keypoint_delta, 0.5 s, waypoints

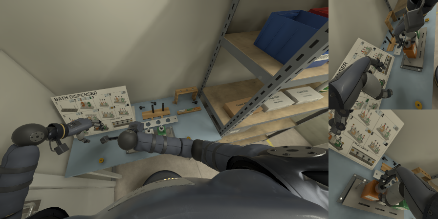R -161 597 246, 0 100 0, -9 0 100, 27, tips 9 26 124, 26 67 126, 5 67 125, -10 43 56, -22 41 51. L -351 522 214, 0 100 0, -52 0 -85, 62, tips 15 -8 125, 24 -85 125, 6 -85 125, -10 -40 66, -21 -39 60. Base. Camera 738, 0 82 57, 100 0 0

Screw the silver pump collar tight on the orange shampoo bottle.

R500500500501500489499500511t505495501i498506499m501506500r500498506l501498505 L500500500499499496503499504t500500500i500499500m500500500r500500499l500500500 B500500500
